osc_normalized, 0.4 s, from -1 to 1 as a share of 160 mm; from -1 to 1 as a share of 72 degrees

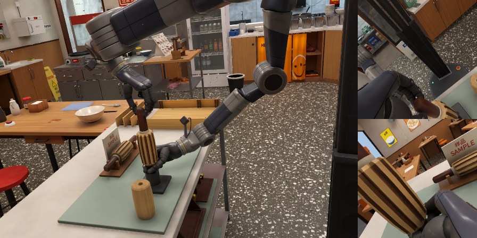R 482 22 82, 9 93 -35, 100 -9 0, 0, tips 17 35 123, 17 52 124, 6 45 62, -10 44 55, -22 42 51. L 479 6 287, 0 0 -100, 99 11 0, 17, tips 15 -30 124, 24 -64 126, 6 -59 124, -10 -43 56, -22 -42 51. Base. Camera -44 722 581, 45 -82 -36, -89 -44 -12

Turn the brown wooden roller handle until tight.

[0.000, 0.000, 0.000, 0.000, 0.000, 0.000, 1.00, 0.000, 0.000, 0.000, 0.000, 0.000, 0.000, 0.000, 0.000, 0.000, 0.000, 0.000, 0.000, 0.000, 0.000, 0.000, 0.002, -0.004, 0.019, -0.002, 0.004, 0.085, 0.46, -0.003, 0.097, 0.020, 0.010, -0.076, 0.013, 0.000, -0.052, 0.007, 0.000, 0.000, 0.000, 0.000, 0.000, 0.000, 0.000, 0.000, 0.000]
